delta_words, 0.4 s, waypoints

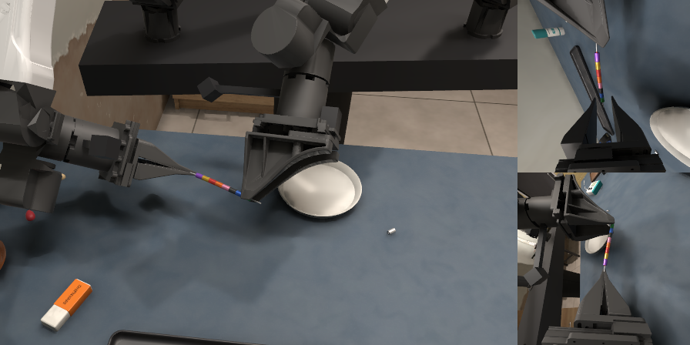R -90 454 468, 85 49 18, -27 70 -66, 0. L -7 447 426, -18 62 -76, 31 77 56, 26. Camera 525, 0 70 72, 100 -1 0

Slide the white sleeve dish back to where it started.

R right 0 tipaway 0 L right 27 up 12 away 24 tipaway 1 cw 5 tipright 6
